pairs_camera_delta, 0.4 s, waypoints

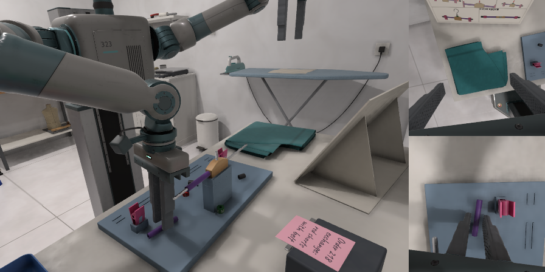R -89 179 531, -1 95 30, -69 -22 69, 23. L 288 -334 823, 5 93 36, -65 31 -70, 128. Camera 396, -5 -93 -36

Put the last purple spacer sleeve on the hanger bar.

R: position x=+0 y=+10 z=+3 rotation rx=+0.3 ry=-0.5 rz=-0.6 | L: position x=+0 y=+0 z=+0 rotation rx=+0.0 ry=+0.0 rz=-0.1
